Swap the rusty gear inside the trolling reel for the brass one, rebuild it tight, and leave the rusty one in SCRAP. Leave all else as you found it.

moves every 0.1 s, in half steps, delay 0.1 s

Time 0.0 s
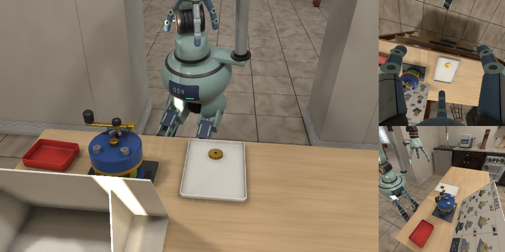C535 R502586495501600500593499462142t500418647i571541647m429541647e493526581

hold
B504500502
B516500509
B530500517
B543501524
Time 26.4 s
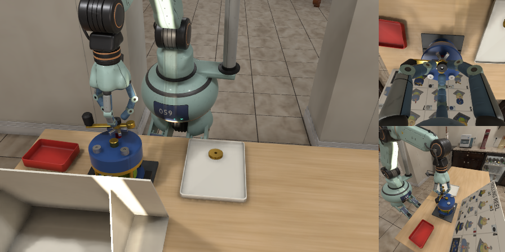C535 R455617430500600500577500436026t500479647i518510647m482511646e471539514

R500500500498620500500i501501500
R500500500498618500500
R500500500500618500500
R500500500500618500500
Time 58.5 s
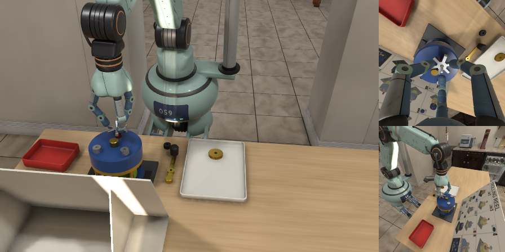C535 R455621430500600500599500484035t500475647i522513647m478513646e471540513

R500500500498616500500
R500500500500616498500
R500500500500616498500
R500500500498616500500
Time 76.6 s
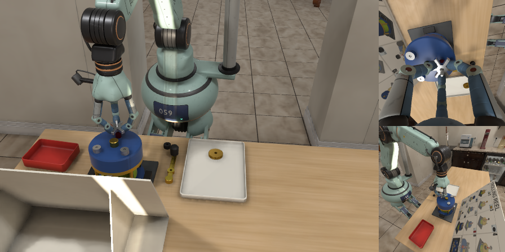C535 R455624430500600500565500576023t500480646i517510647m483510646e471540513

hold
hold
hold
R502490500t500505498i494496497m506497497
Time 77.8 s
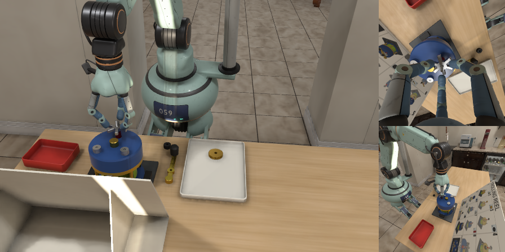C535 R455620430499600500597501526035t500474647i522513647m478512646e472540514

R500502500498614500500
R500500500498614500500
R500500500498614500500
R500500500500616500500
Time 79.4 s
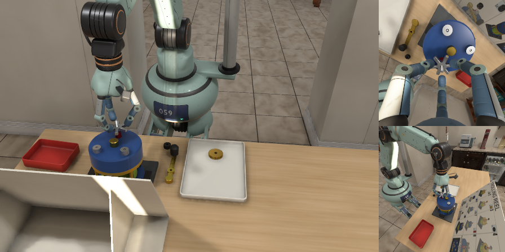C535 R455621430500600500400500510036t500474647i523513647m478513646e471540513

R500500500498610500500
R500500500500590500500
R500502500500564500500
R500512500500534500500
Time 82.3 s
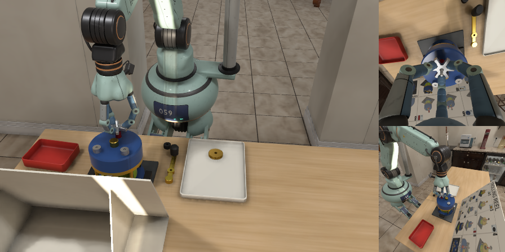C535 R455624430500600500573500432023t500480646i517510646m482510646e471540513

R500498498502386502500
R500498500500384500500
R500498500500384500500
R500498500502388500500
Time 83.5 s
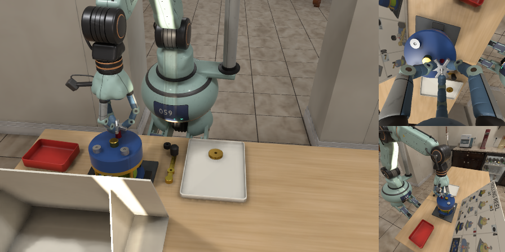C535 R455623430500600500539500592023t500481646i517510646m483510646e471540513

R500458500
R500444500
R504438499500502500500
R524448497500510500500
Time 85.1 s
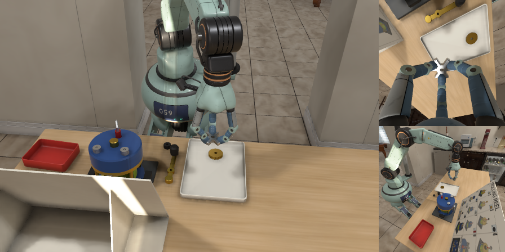C535 R515624421499600500586500551023t500481646i517510647m482510646e493548504

R540612495500532498500
R522610497500528498500
R512598497498522500500
R504566501
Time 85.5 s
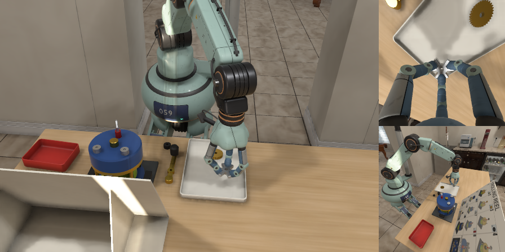C535 R524652420500600500596500526023t500481646i517510647m482510646e498557497

R500538502
R498520500500500498500
R500514500
R500508500
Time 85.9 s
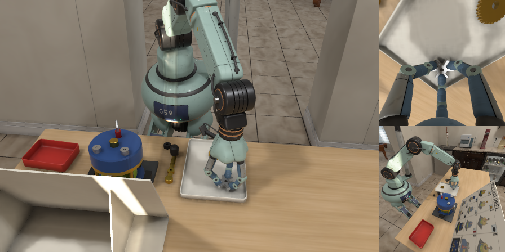C535 R525660420500600500597500523023t500481646i517510647m482510646e499560494

hold
hold
Rt500508497i492494496m509495496
Rt500503499i497498499m503498499
Rt500499500i501501500m499501500
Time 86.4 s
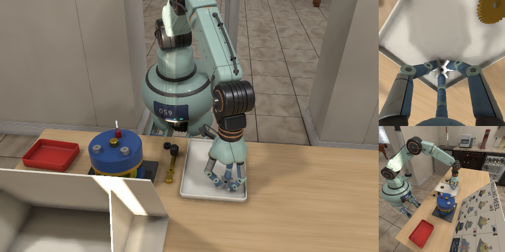C535 R525660420500600500597500523024t500480646i517510647m482510646e499561494

Rt500497500i503502500m497502500
Rt500496500i504502500m496502500
Rt500496500m497502500
hold
Ri503502501
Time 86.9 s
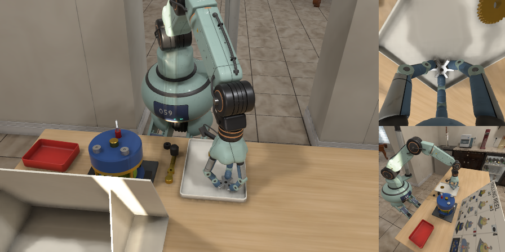C535 R525660420500600500597500523030t500477646i519512646m479511646e499561494

R500498500t500498500m498501500
R500482500i503502501
R500460500500502500500m501500500
R496424501500514500500m501500500
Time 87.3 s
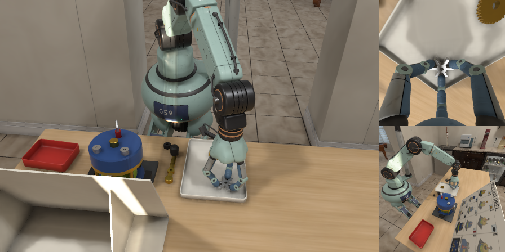C535 R525659420500600500597500523035t500474646i521513647m477512646e499560495

R492394500500528500500
R482380502500544500500i500500499
R470378505500554500500
R454382506500560500500i500499500
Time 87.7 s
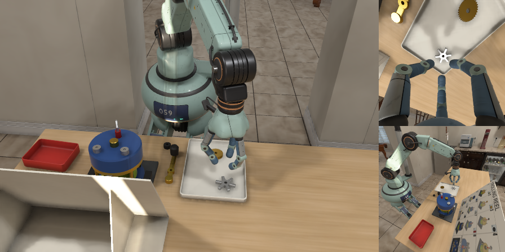C535 R523638420500600500600500503035t500474646i522513647m478512646e497553500

R438392508500564500500
R420402510500568500500
R407416513500568500500
R395432516502572500500
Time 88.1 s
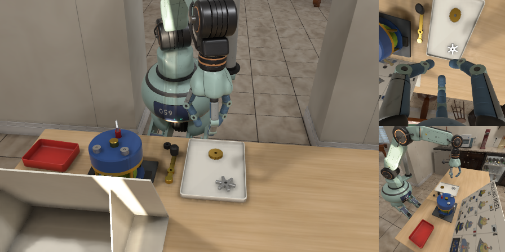C535 R510614422500600499590499457035t500474646i522513647m478512646e490545507

R387448516502574502500
R378462515500576502500
R377474518500574500500
R375486518500576500500
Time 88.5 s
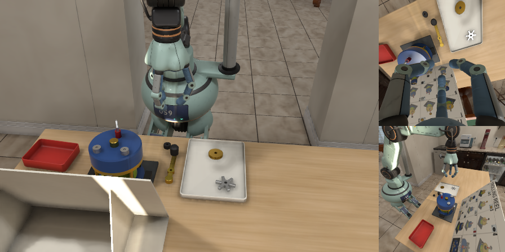C535 R485602426500600500553500415035t500474646i522513647m478512646e481540513

R377498518500576502500
R401514514500564502500
R432530509500546502500
R466550504500524502500
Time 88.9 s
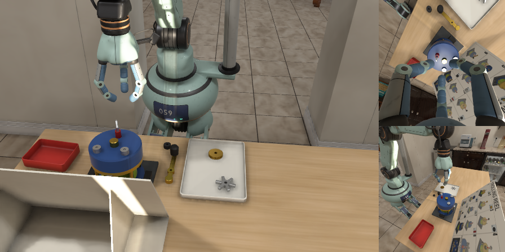C535 R460601430501600500501500400035t500474646i522513647m478512646e473538515

R490564502
R500570500
R500572500
R500568500
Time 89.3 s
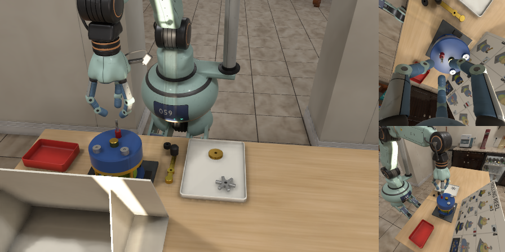C535 R455614430500600500490500400035t500474646i522513647m478512646e472539514

R500558502
R502540502
R500526500
R500512500
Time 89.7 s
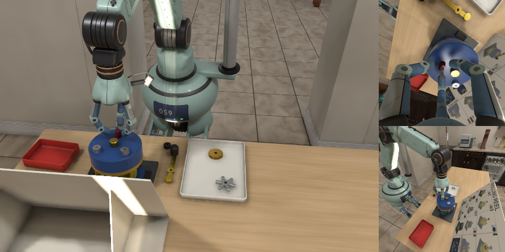C535 R455626430500600500491500400035t500474646i522513647m478512646e471541512

R500504500
hold
hold
Rt500505500i495497500m503498501
hold
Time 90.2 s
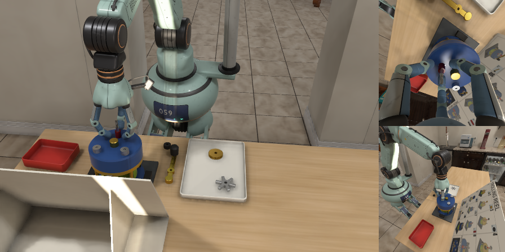C535 R455628430500600500491500400035t500474646i522513647m478512646e471541512

Ri495497500m504498500
Rt500505500i495497500m505498500
Ri495497500m505498500
Rt500504500i495497500m505498500
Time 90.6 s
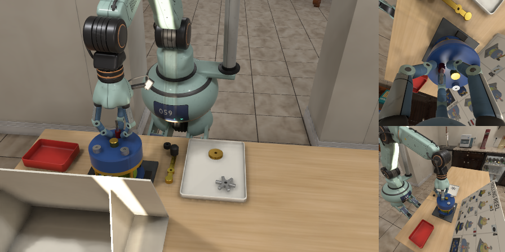C535 R455628430500600500491500400022t500481646i516509647m483510647e471541512

Rt500505500i495497500m505497500
Ri495497500m505497500
Rt500505500i495497499m505497499
Rt500501499i497498498m502498498
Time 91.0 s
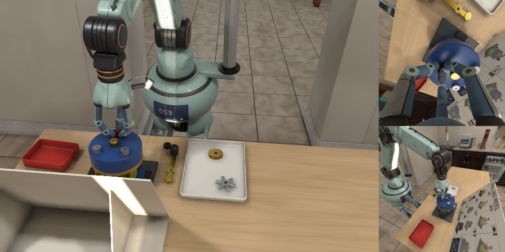C535 R455628430500600500491500400012t500485647i511506648m487508647e471541512

Rt500504498i493496496m506496496
Rt500507496i489494493m510494494
R500496500t500509496i488493493m511493494
R500476500m511494494
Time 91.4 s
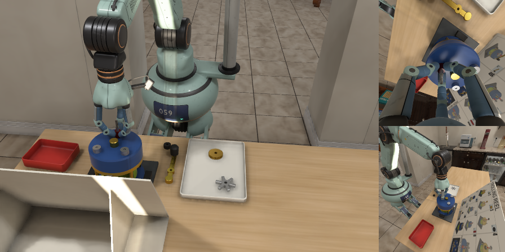C535 R455628430500600500491500400011t500486646i510506647m488507646e471541512

R500454500i489494494
R498442500
R498436500
R500432500500502500500
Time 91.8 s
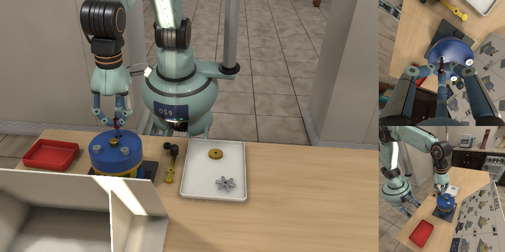C535 R455618430500600500491500400010t500486646i510505646m488507646e471540514

R506432499
R525444494500510500500
R553462488500522500500
R586484480500530500500
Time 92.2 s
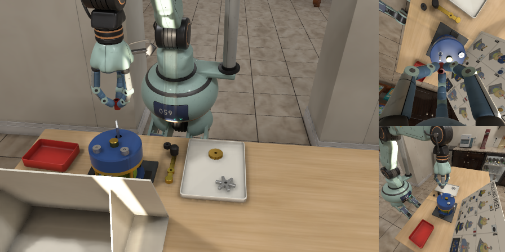C535 R459604429500600500485500401010t500486646i510505646m488507646e473538515

R611502473500534500500
R623520472500536500500
R621536472498538498500
R609558475498542498500
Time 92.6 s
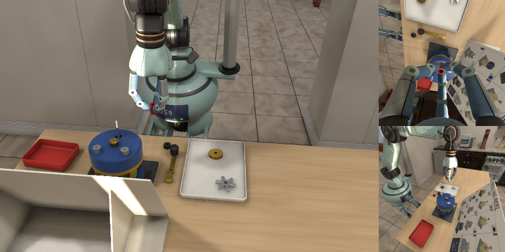C535 R483606424499600500460500408010t500486646i510505646m488507646e480541511

R597576478500544498500
R580594482500546498500
R562610486498550498500
R543618490498552498500
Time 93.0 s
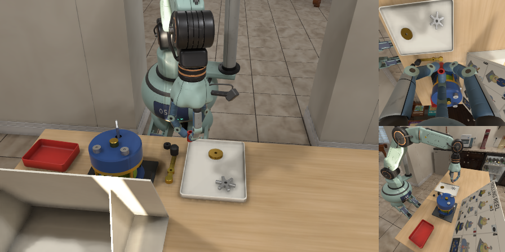C535 R503624419499600500431500428010t500486646i510505646m488507646e488547504

R529620493498554498500
R516616496500548498500
R506602499500538500500t500508496i490494494m510493494
R502570500498520500500
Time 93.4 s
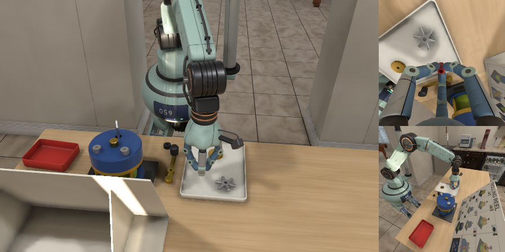C535 R509650418500600501409500458010t500486646i510505646m488507646e491555497

R500544502
R500520500
R498508500500500500500
hold
